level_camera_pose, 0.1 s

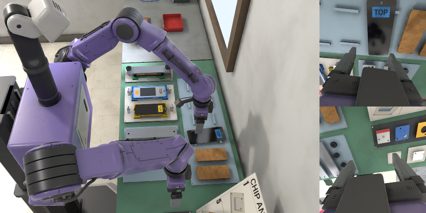R 42 877 425, 0 100 1, 6 1 -100, 94. L 154 974 760, 0 100 0, -4 0 -100, 80. Base. Camera 1879, 0 76 66, 100 0 0
R510719356500600501506501400094 L539743440500600500496500400080 B500500500

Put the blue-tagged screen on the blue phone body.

L545749436500600500514500401080
